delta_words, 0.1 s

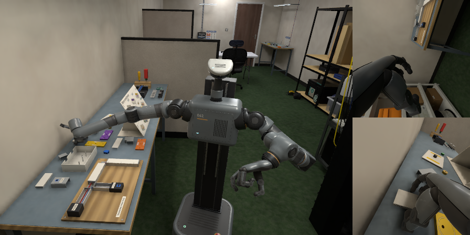R -651 806 1318, -27 96 4, 19 1 98, 30, tips 17 14 108, 27 78 110, 6 44 75, -13 40 67. L 267 586 617, -23 77 -59, 97 13 -21, 35, tips 17 -11 112, 27 -82 114, 6 -44 75, -13 -40 67. Base. Camera 1626, 1 42 91, 100 -2 0

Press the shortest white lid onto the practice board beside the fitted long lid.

R down 4 away 1 tipaway 0 open 1t500500501i500500500m500500499r500500500 L left 1 tipaway 0 close 1t500500500i500500500m500500500r500500500 B500500500
